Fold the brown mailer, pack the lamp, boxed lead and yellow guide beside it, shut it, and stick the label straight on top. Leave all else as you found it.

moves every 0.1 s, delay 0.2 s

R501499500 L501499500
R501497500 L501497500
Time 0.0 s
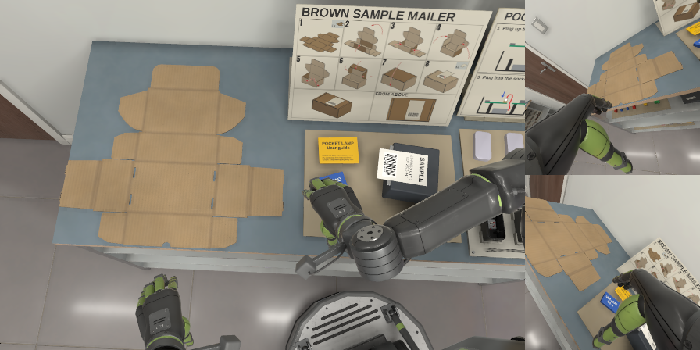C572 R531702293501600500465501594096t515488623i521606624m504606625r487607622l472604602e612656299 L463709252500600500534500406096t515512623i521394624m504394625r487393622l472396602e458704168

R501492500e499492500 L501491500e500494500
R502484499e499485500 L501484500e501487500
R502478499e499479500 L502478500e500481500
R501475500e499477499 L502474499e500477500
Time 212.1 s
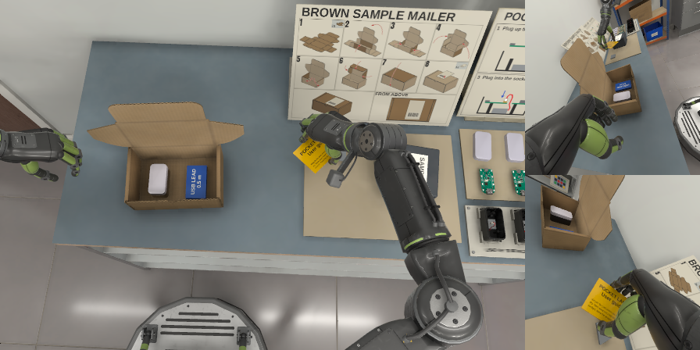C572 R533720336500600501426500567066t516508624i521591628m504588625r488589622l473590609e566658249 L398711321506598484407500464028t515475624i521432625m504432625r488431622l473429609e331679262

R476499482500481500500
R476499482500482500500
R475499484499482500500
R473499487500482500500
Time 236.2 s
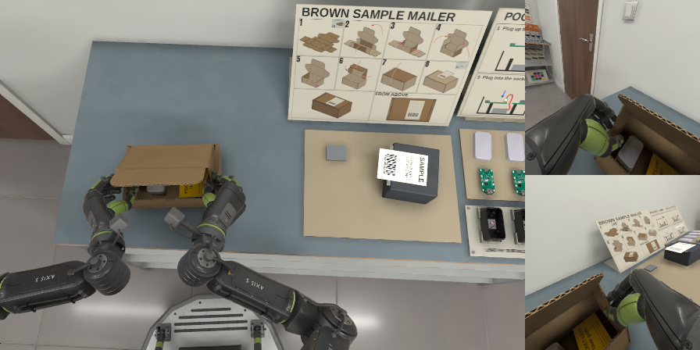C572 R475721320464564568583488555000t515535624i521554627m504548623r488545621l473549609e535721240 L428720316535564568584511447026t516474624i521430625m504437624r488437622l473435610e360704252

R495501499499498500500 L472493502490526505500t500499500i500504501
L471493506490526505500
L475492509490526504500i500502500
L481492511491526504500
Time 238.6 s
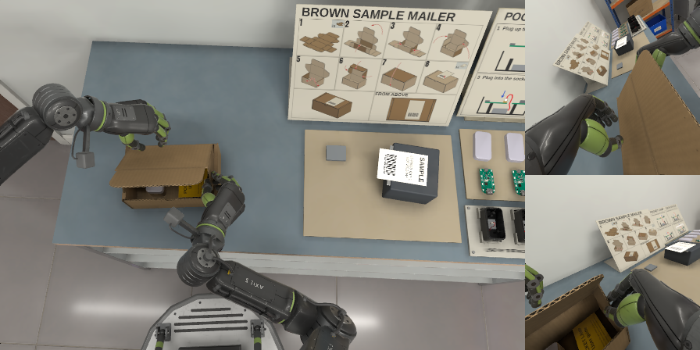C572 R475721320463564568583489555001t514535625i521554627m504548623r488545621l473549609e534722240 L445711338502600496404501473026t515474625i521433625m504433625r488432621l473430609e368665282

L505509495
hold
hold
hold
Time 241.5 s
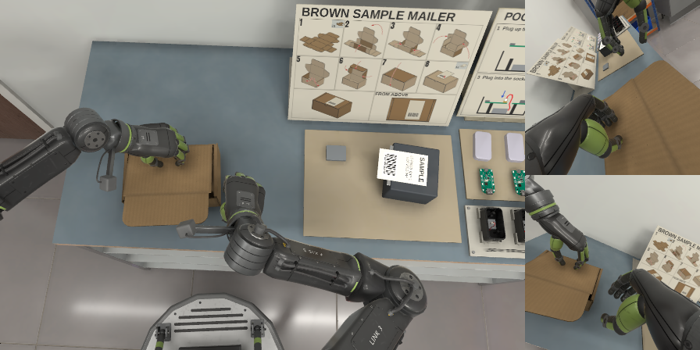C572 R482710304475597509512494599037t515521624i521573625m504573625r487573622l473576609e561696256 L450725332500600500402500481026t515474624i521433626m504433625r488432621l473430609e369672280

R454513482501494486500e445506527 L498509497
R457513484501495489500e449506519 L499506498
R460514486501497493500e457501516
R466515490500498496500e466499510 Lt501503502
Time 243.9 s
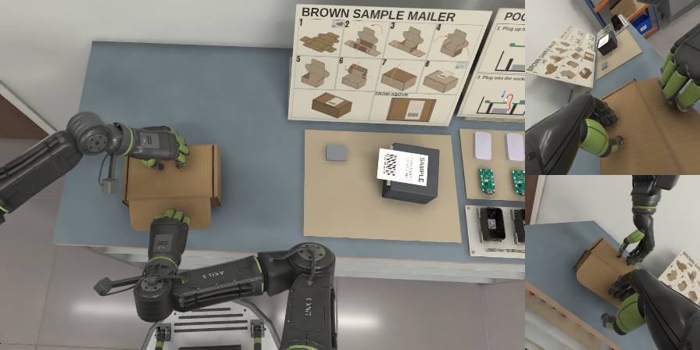C572 R450734290499598520498480598037t515521624i521573625m504573625r487573622l473576609e526706269 L450728332500600500402500481026t515474625i521432625m504433625r488432621l473430609e370674280

R494483480505499505500e493522475 L499479510501502499500t499501500
R498478497505499505500e497507491 L500481516501502500500t499499500
R500484503 L500492530500502500500t500498499
L500505541500503500500t500498499
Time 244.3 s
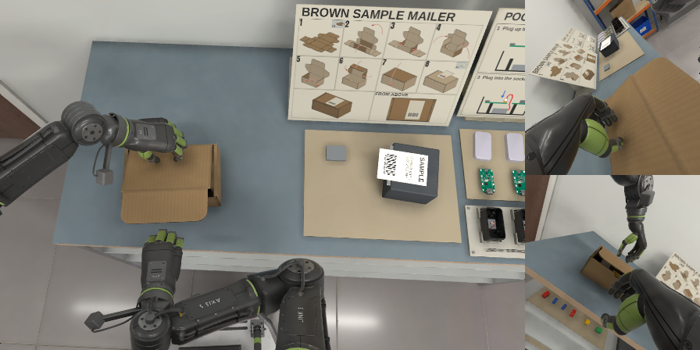C572 R447726280492596527498473596037t515521624i521573626m504573625r487573622l473576609e521713262 L449722335500600500401500483029t515476625i521432625m504433625r488432621l473430609e370670281

L500521534
L501531519500501500500t500499500
L500529503
L500521493
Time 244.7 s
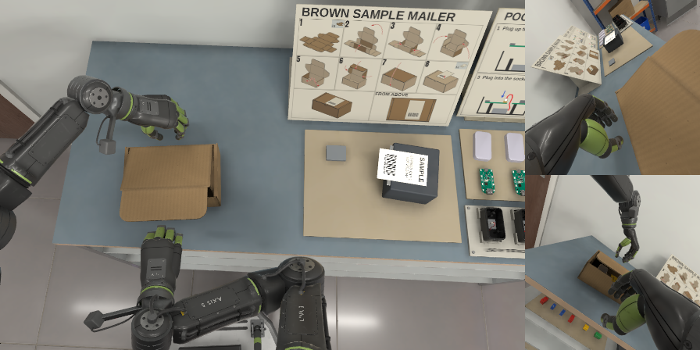C572 R447724281490595528498471596037t515521624i521573626m504573625r487573622l473576609e521713262 L449727350500600499401500486027t515474624i521432625m504433625r488432621l473430609e384671286

L499511493
hold
hold
hold
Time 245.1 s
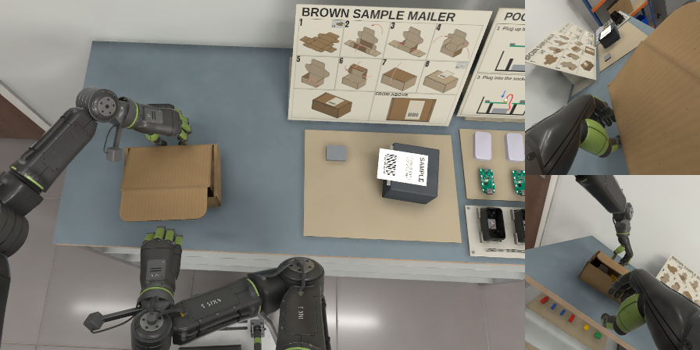C572 R447724281490595528497471596037t515521624i521573626m504573625r487573622l473576609e521713262 L449735349500600500401500487026t515474624i521432625m504433625r488432621l473430609e387676285

L501499499
R500498501
R500494507 L501499497500501500500
R500490513501500500500 L501499496
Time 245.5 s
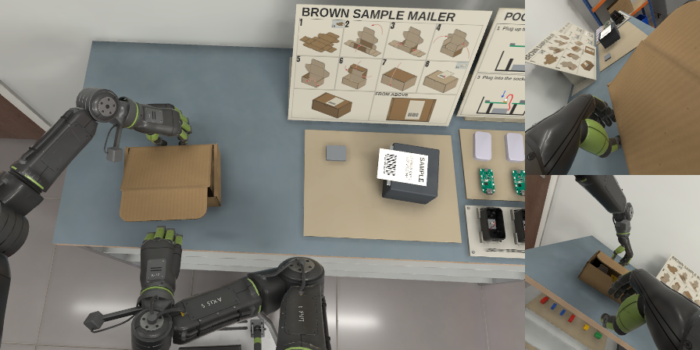C572 R447724281490595528497471596037t515521624i521573626m504573625r487573622l473576609e521713262 L449735349500600500401500487026t515474624i521432625m504433625r488432621l473430609e387676285

R500493513 L501499497
R500498510
R501501508
R501503506
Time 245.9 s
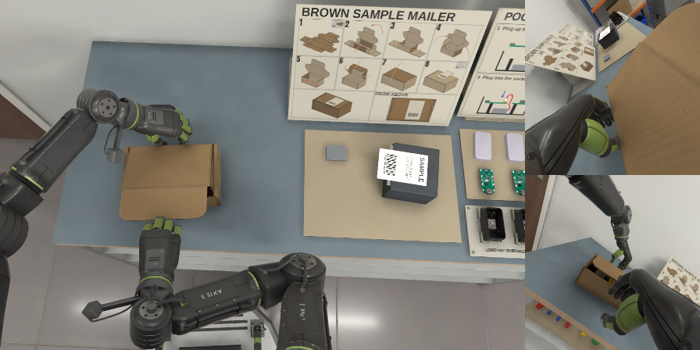C572 R447721286490595529497471596036t515521624i521573626m504571625r487573622l473576609e521711264 L449735349500600500401500487026t514473624i521432625m504433625r488432621l473430609e387676285

R501504506m500506501 Lt502501500i501501500
R501505506m499508501 Lt503501500
R501505506
R501505507m499510502 Lt504501501
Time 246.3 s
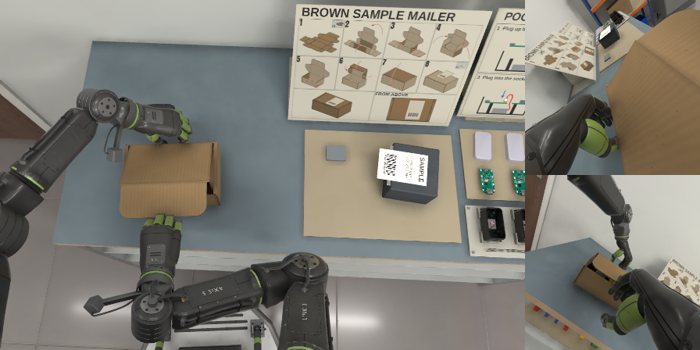C572 R447723288490595530497470595034t515521624i521573626m504568624r487573622l473576609e522711264 L449735349500600500401500487026t513473624i520432626m504433625r488432621l473430609e387676285

R501507509501501500500m499511502 Li501502500
R501509510503501500500m500511502 Lt504501501
R501510510504500500500m500509501 Lt504501500
R501511510504500500500
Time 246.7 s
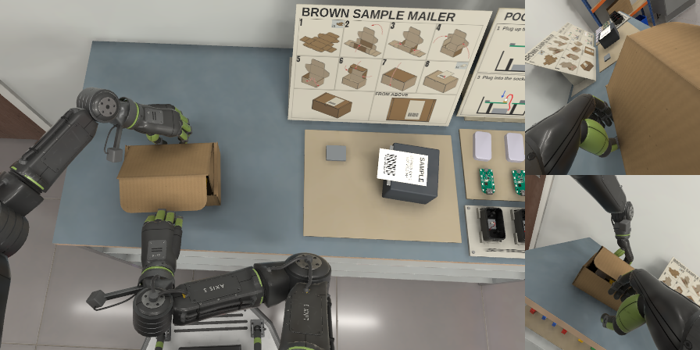C572 R446725291491594531498468595037t515521624i521573626m504572625r487573622l473576609e524711264 L449735349500600500401500487026t514474625i521432626m504433625r488432621l473430609e387676285

R501510510503500501500e507497501
R501508509502500501500 Li501501499
R501506509501500500500m499502501 Lt502500500
R501505508
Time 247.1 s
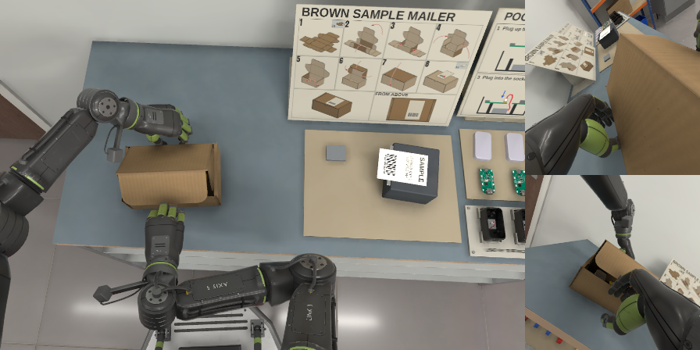C572 R447730295490593537498463593039t515521624i521573626m504577626r487573622l473576609e526710264 L449735349500600500401500487027t516474625i521433626m504433625r488432621l473430609e387676285

R501502506m500501500
R501498500m500501500 Lt501499500
R500484490m500500499 Li500500501
R500469481e490498506 Lt500499500
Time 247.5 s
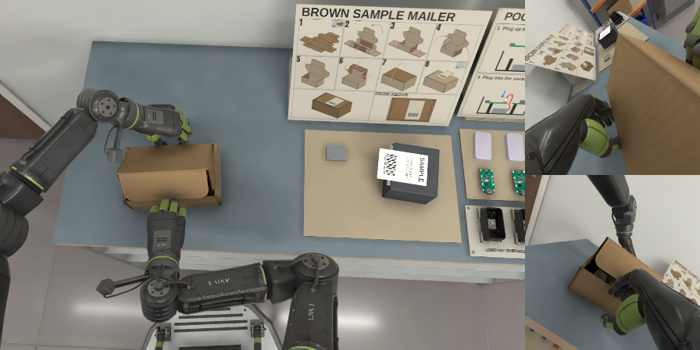C572 R447731298490592537498463593038t515521624i521573626m504576626r487573622l473576609e528710264 L449735349500600500401500487026t516474625i522433625m504433625r488432621l473430609e387676285

R500460476e484496509 Li499500500
R500456478m500500501e478503501
R503457499m500499500e484500502
R506461521m500498500e494490512 L500499498501500501500t499500500
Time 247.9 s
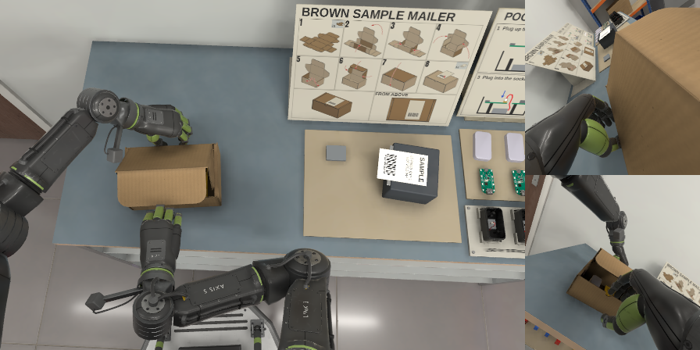C572 R447718291490592537498462593038t515521624i521573626m504575625r487573622l473576609e523709266 L449735348500600500401500487026t516474625i521433625m504433625r488432621l473430609e387676285

R506465534501500500500e501483519
R505470539e504482518 L501499499500500500500
R504480544501500500500e507484514
R501491544502500500500e509488509 L500498499i500499500
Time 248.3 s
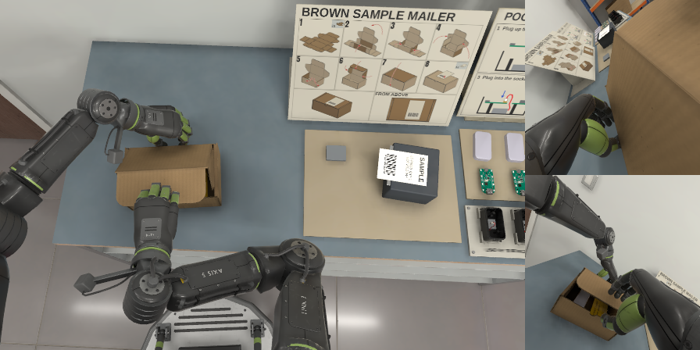C572 R449702301490592538498462592038t515521624i521573626m504574625r487573622l473576609e519706270 L449735348500600500401500487025t515473624i521433625m504433625r488432621l473430609e387676285

R500497527
hold
hold
hold
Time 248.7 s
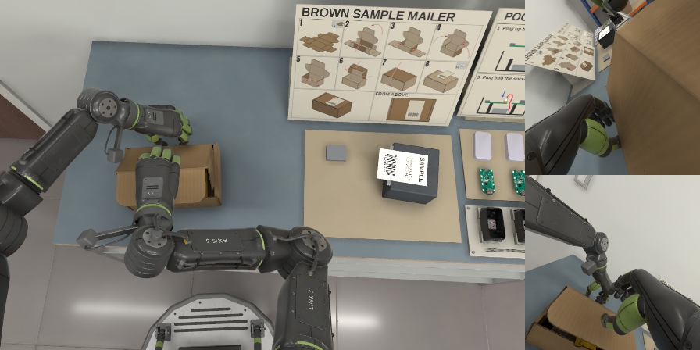C572 R449698316491592539497461592037t515521624i521573626m504574625r487573622l473576609e522701275 L449735348500600500401500487026t515473624i521432625m504433625r488432621l473430609e387676285

hold
hold
R501506500498499500500t500492500i500508500m500507500r500508500l500506500 L500499499500499500500
R501511500496499500500 L500499499500498500500
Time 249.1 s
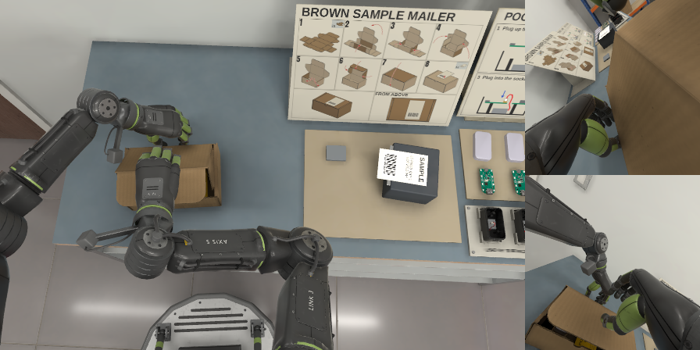C572 R449698316490592539498461592037t515521624i521573626m504574625r487573622l473576609e522701275 L449735348500600500401500487026t515473624i521432625m504433625r488432621l473430609e387676285

R501507500497499500500l500506500
R501502499l500503500
R501504499
R500509499
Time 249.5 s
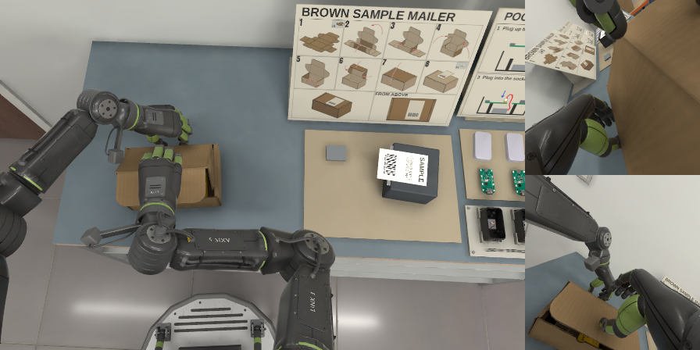C572 R449702316490593535496464593052t515513624i521581626m504580625r487581622l473582609e523702273 L449735348500600500401500486026t515473624i521432625m504433625r488432621l473430609e386676285

R500512499
R500513499
R501513501
R501513503
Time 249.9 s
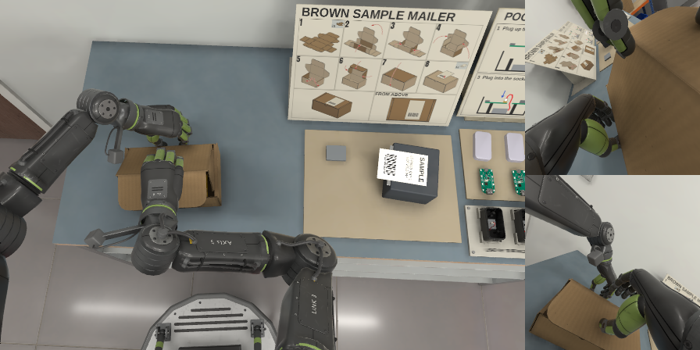C572 R449706316490593535496464593053t515513624i521581626m504580625r487581622l473583609e524703272 L449735348500600500401500486026t515473624i521432625m504433625r488432621l473430609e386676285

R500513504
R500512505t501501500e505501498
R500511507
R500510509
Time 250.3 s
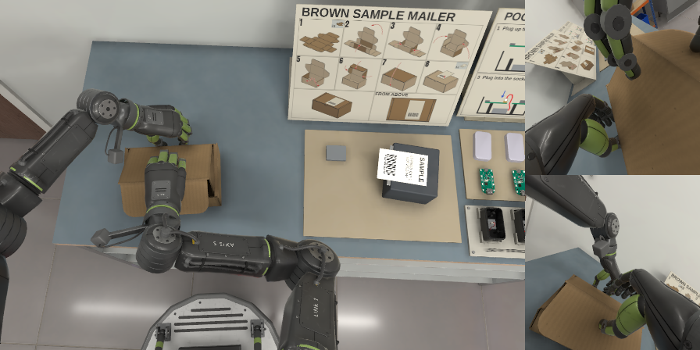C572 R449712317490593535496465593055t515511624i521581626m504580625r487581622l473583609e526705269 L449735348500600500401500486026t515473624i521432625m504433625r488432621l473430609e386676285

R500510510501500500500t500504500
R500510510504500500500t500506500 L500499498
R501511504508500500500t500510500 Li501501500
R502511498513500501500t500514500 Lt502501500
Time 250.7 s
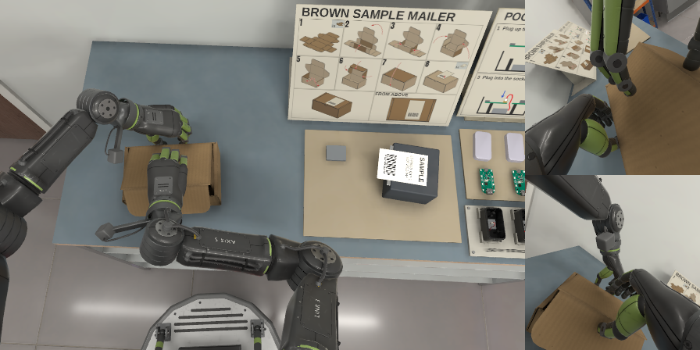C572 R449716321490593535496464593061t515505624i521581626m504580625r487581622l473583609e527706269 L449735349500600500401500486026t514473624i520432625m504433625r488432621l473430609e386676285

R501511496514500501500t500516500 Lt503501500
R501511496513500501500t500518500
R501510497513501501500t500520500e507505491
R501509498511501500500t500521499e505504494 Lt504501501i501501501
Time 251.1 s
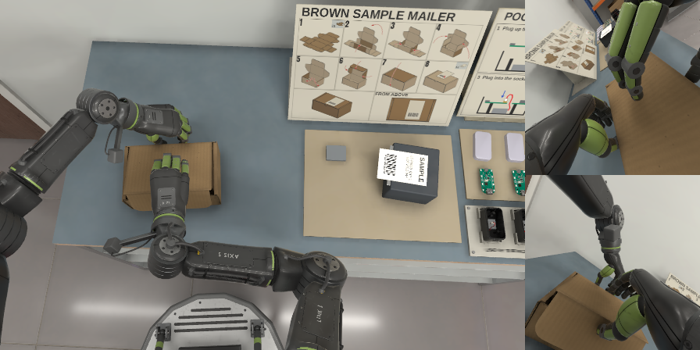C572 R449721320489586549496450587062t515504624i521581626m504581625r487581622l473583609e530709264 L449735349500600500401500485026t513473624i521432625m504433625r488432621l473430609e386676285

R501504499503500500500t500521499
R502501500494500499500t501520498 L501499496t504502500
R502499500491501499500 Lt505501500
R501498499491501500500t500515498 Li501502499
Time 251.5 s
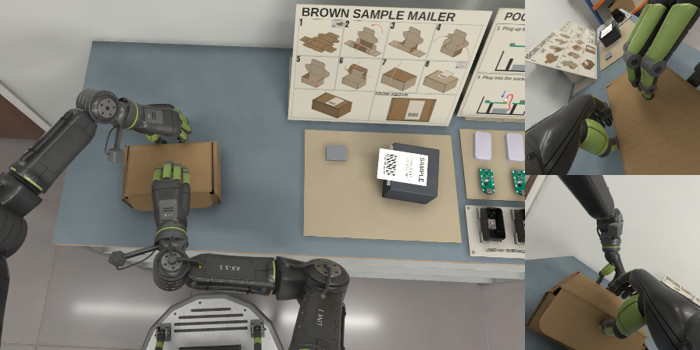C572 R449724318488583555496445583054t515512624i521581626m504581625r487581622l473583609e532711261 L449735349500600500401500485027t513474625i521432626m504433625r488432621l473430609e387676285

R501497499494500500500 Li501502499
Rt500510499 Lt504500500
Rt500508500
Rt500507500
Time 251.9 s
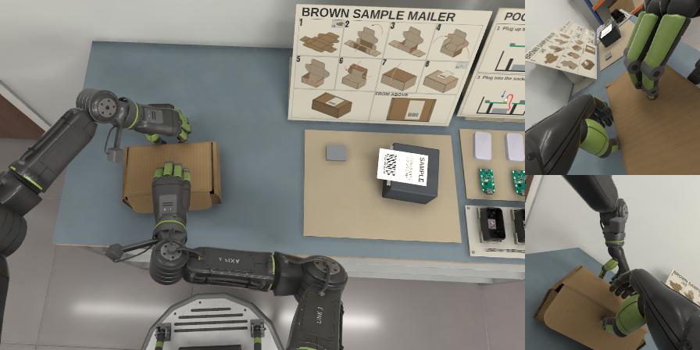C572 R449725317489589544496456589047t515518624i521581626m504581625r487581622l473583609e530711262 L449735349500600500401500485026t515475624i521433625m504433625r488432621l473430609e386676285

R501496500t500505500i500495500m500495500r500495500l500495500
R501491493500501500500t500501500 L500500498500500500500
R501484483499501500500t500499500i500494500m500495500r500495500l500495500 L499499500t503499500
R501478471497500500500t500503500i500498500m500499500r500496500l500496500e495499502 L499499500
